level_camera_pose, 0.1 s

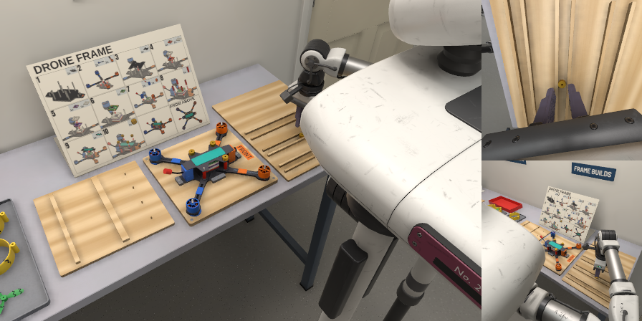R 200 744 909, 0 100 0, -76 0 65, 23. Base. Camera 800, 2 70 71, 100 -2 0
R550686477500600500424500565023 B500500500

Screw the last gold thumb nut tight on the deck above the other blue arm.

R550688477
